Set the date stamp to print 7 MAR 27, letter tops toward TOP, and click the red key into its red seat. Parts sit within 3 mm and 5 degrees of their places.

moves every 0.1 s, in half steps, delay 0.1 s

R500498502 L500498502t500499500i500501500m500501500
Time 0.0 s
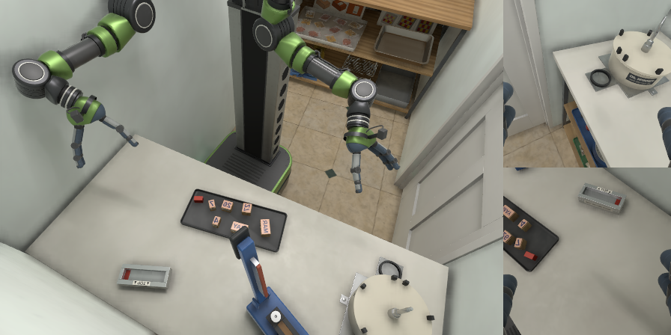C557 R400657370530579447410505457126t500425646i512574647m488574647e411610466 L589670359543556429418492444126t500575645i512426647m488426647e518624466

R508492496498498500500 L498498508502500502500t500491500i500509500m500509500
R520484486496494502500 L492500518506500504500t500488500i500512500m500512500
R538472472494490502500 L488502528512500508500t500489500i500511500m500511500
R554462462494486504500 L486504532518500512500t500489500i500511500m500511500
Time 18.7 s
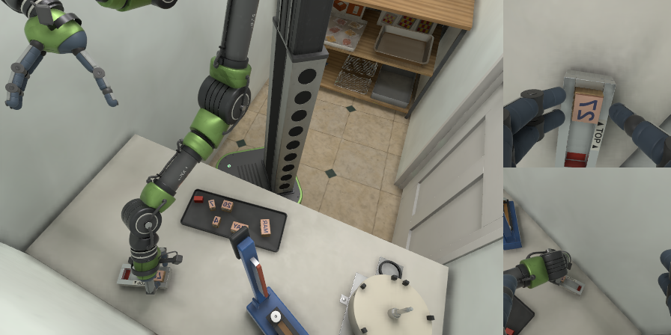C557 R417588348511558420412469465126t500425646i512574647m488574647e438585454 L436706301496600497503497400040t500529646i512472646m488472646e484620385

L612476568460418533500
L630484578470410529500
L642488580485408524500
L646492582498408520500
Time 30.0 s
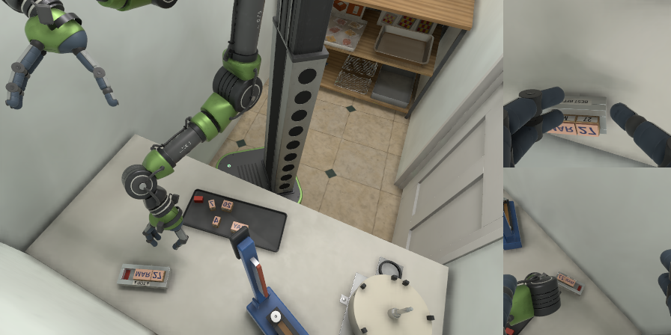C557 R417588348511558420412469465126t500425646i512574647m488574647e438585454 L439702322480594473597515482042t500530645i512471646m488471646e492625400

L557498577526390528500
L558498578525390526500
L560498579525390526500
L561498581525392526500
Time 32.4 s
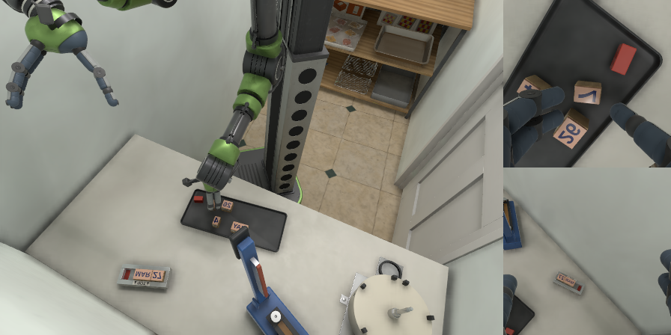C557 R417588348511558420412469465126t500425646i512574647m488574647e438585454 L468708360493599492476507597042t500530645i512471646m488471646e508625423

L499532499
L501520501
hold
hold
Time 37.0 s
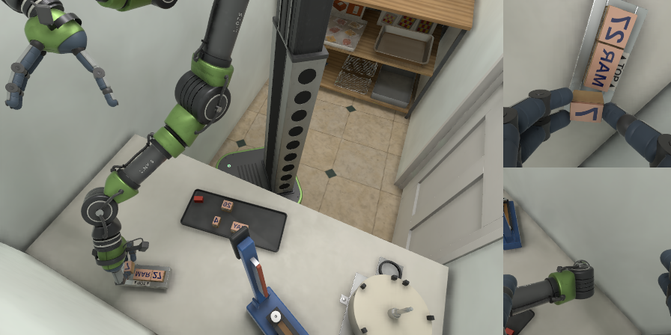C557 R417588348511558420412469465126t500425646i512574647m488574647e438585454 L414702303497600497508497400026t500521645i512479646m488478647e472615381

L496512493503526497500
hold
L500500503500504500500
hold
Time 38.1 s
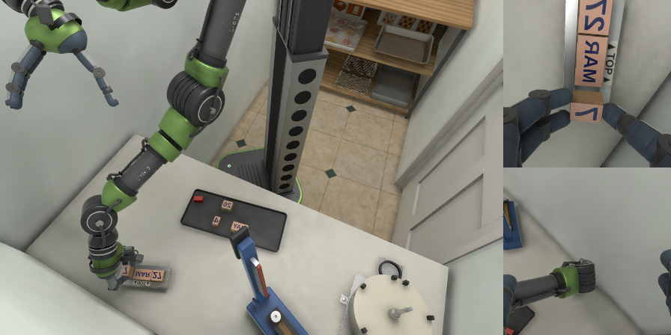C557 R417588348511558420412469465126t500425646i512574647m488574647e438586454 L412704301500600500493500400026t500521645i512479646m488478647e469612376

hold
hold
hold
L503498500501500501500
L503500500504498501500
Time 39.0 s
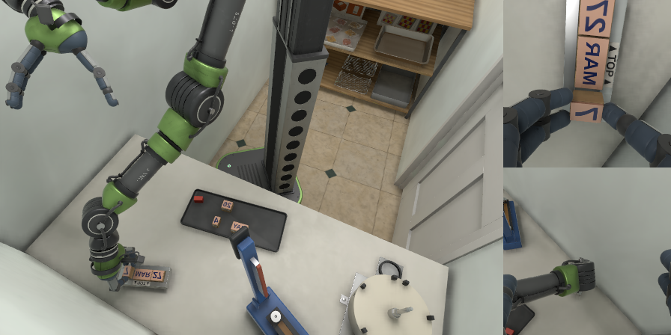C557 R417588348511558420412469465126t500425646i512574647m488574647e438586454 L413705301499600502493502400026t500521645i512479646m488478647e469612375

L503510503
L502510504
L502510504t500494499m500506498
L502508504
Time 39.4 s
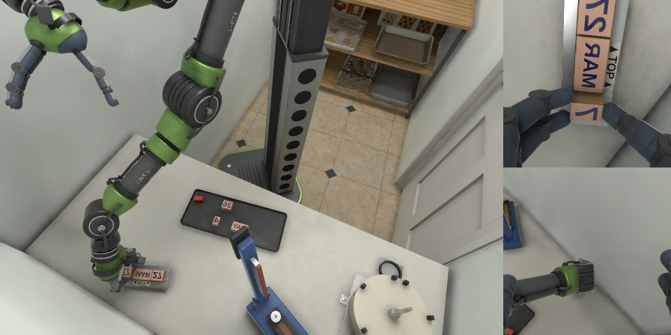C557 R417588348511558420412469465126t500425646i512574647m488574647e438586454 L413708301499600502493502400026t500521645i512479646m488478647e467610374

L501508501
L501508501
L503508503
L506510503
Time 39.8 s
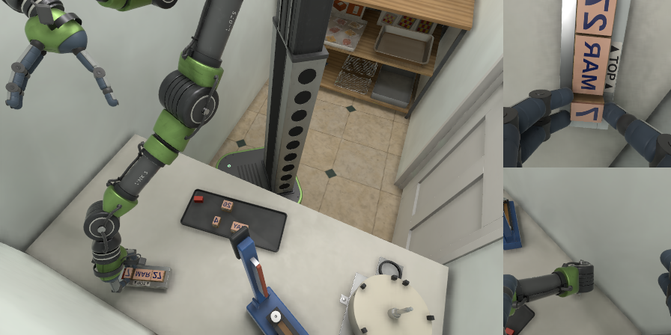C557 R417588348511558420412469465126t500425646i512574647m488574647e438586454 L413709301499600502493502400026t500522646i512479646m488479646e466609372

L506508503
L504506501
L503504503
hold
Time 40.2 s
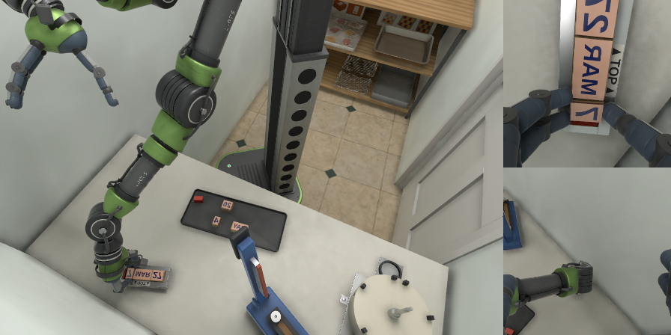C557 R417588349511558420412469465126t500425646i512574647m488574647e438586454 L413711301499600502493502400026t500521646i512479646m488479646e465608371

hold
hold
hold
hold
L503494503t500497499i500503499m500503499
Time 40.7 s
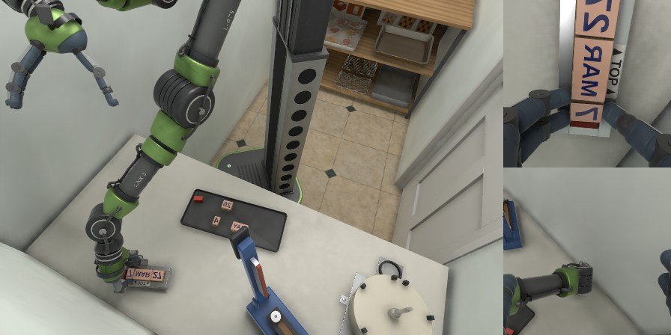C557 R417588348511558420412469465126t500425646i512574647m488574647e438585454 L413712301499600502494502400026t500521646i512479646m488479646e464607370

Lt500501500i500501500m500501500
L503494503t500502500i500499500m500499500
L503492503t500503500i500497500m500497500
L503478503t500504500i500496500m500496500
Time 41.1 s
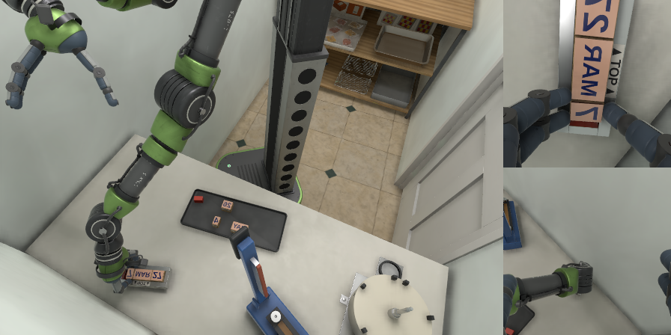C557 R417588348511558420412469465126t500425646i512574647m488574647e438585454 L413712301499600502494502400028t500523646i512478647m488478646e464607370

L506464506499496501500t500507500i500493500m500493500
L516458524489478512500i500495500m500495500
L529460545478458520500i500497500m500497500
L547470575468438533500
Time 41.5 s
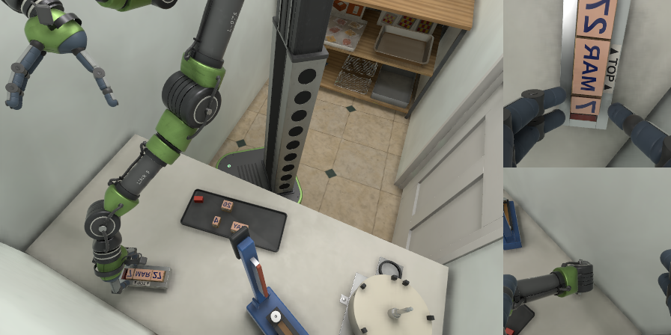C557 R417588348511558420412469465126t500425646i512574647m488574647e438586454 L414707302496600499499499400041t500530646i512471647m488471646e472615379

L563476596466424542500
L576482617477414542500
L585486628489410537500
L589492632505410530500
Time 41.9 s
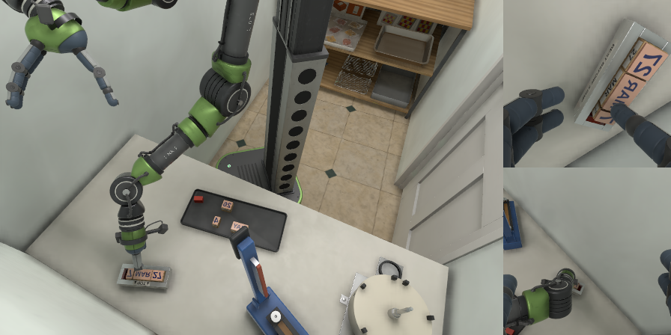C557 R417588349511558420412469465126t500425646i512574647m488574647e438586454 L421704314482597481534489407042t500530646i512471647m488471646e486623396

L591498634516410524500
L589500635522414521500
L589502638522416518500
L591502639517420519500
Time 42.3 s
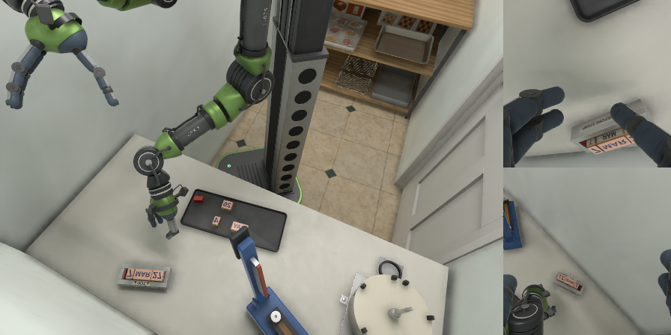C557 R417588348511558420412469465126t500425646i512574647m488574647e438585454 L435703335478595476575501434042t500530646i512471647m488471646e501626410

L589504638512422520500
L583504627507430518500
L573504612505440515500
L560502591503454514500
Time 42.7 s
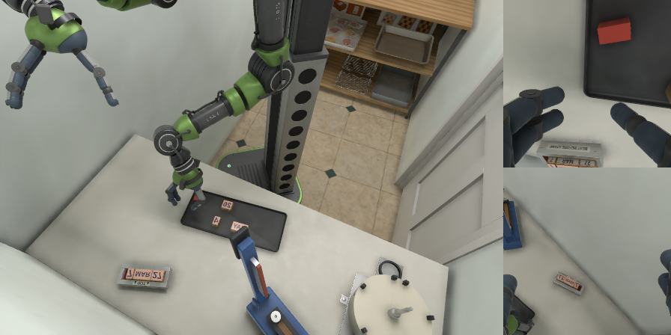C557 R417588349511558420412469465126t500425646i512574647m488574647e438585454 L449703356478594474595514472042t500530646i512471647m488471646e516625419

L547502570502466510500
L529500545503480506500
L516500524
L507500510501496501500
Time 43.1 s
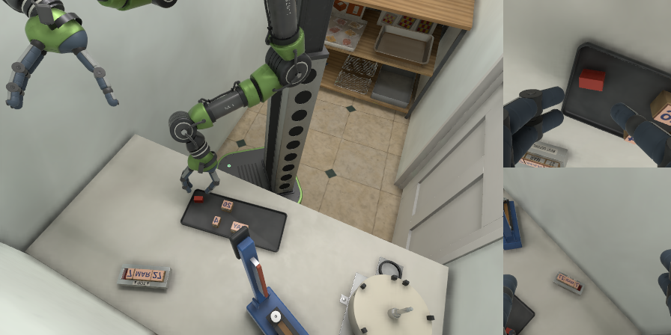C557 R417588348511558420412469465126t500425646i512574647m488574647e438585454 L457704368478593470598521493042t500530646i512471647m488471646e526623422

hold
hold
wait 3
L500498503
hold
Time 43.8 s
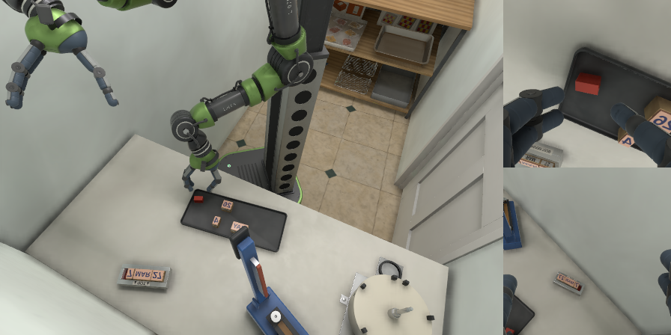C557 R417588348511558420412469465126t500425646i512574647m488574647e438585454 L458704369478593470598521495042t500530646i512471647m488471646e527622423

hold
L499500501
hold
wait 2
L497504497506500494500
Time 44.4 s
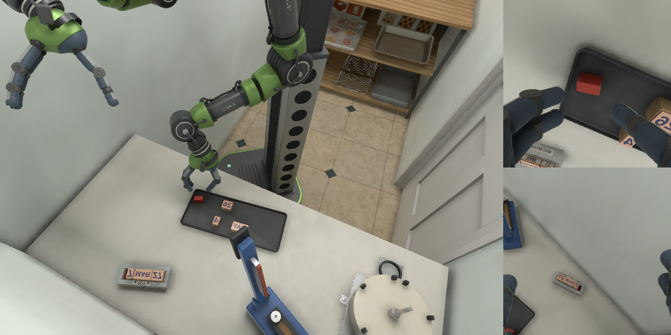C557 R417588348511558420412469465126t500425646i512574647m488574647e438585454 L457704369478593470598521495042t500530646i512471647m488471646e527622423

L494514492512500487500
L490526485521500478500
L487536482526500470500
L485538483526500470500
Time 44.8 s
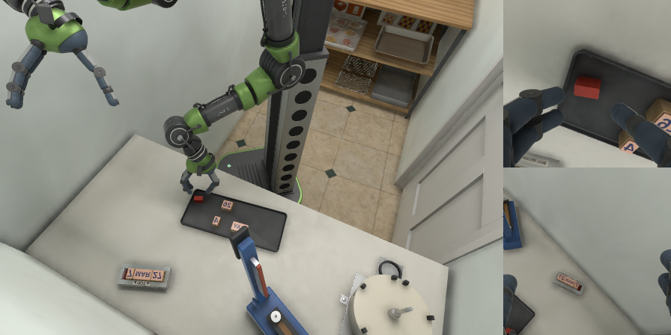C557 R417588349511558420412469465126t500425646i512574647m488574647e438585454 L456708367487597479599512496042t500530646i512471647m488471646e518625419

L487538488523500473500
L493536493517500483500
L499532499
L501522501
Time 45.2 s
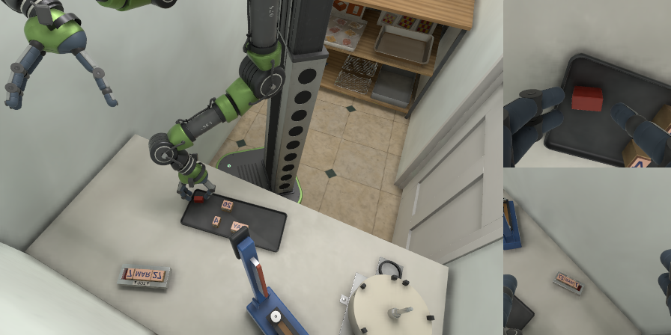C557 R416588348511558420412469465126t500425646i512574647m488574647e438585454 L455714365499599489600501497042t500530646i512471647m488471646e508626414

L503510503501500499500
hold
hold
hold
L499502501t500494500i500505500m500505500
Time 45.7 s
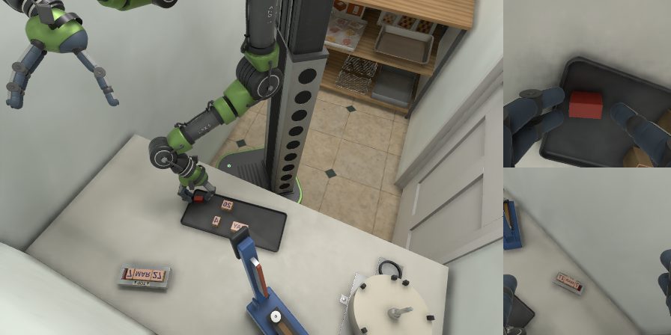C557 R417588349511558420412469465126t500425646i512574647m488574647e438585454 L455716366500599490600500497042t500530646i512471647m488471646e506626413

L499504501
Li500505500
L500500503t500494500i500505500m500505500
Li500505500m500505500
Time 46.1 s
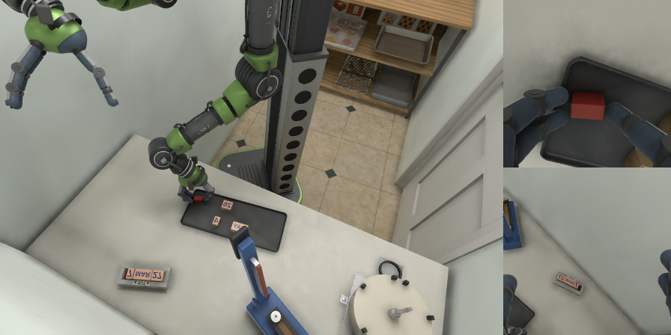C557 R417588348511558420412469465126t500425646i512574647m488574647e438585454 L454716365500600490600500497033t500525646i512475647m488475646e505626412

L501498501t500499500i500501500m500501500
L501482501t500496498i500502499m500503499
L500464500499502501500t500493497i500504498m500505498
L496444493497514503500t500492497i500505498
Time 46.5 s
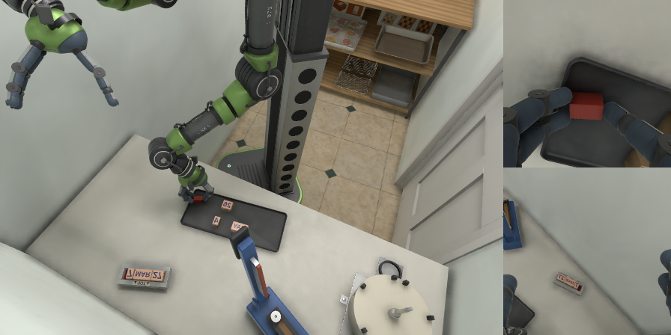C557 R417588348511558420412469465126t500425646i512574647m488574647e438585454 L454716365500600490600500497027t500522646i512478647m488478647e505626412

L485434478493528507500i500505499m500506499
L463438446486552514500
L442450414478572520500t500494499
L423464390472584518500m500506498
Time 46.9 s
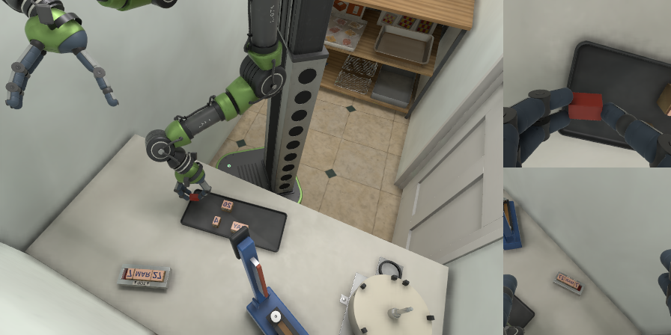C557 R417588349511558420412469465126t500425646i512574647m488574647e438585454 L452707362495599488599503484025t500520644i512479646m488478646e509626414

L412472375469586509500
L407480369469586501500
L404484366472584492500
L402488365473584485500
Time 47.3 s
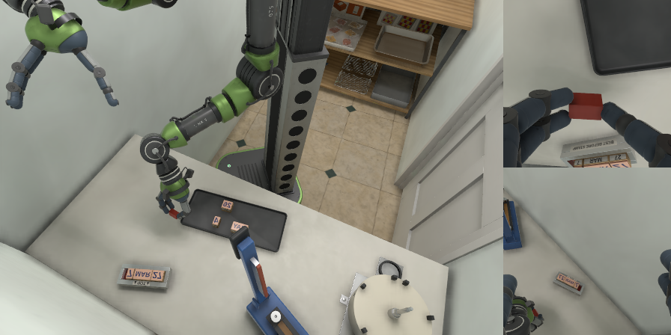C557 R417588348511558420412469465126t500425646i512574647m488574647e438585454 L438702343480596480581504441025t500521645i512479646m488478646e505626412

L402492365477584484500
L402496365490586479500
L407500366504586473500
L417504379516582471500
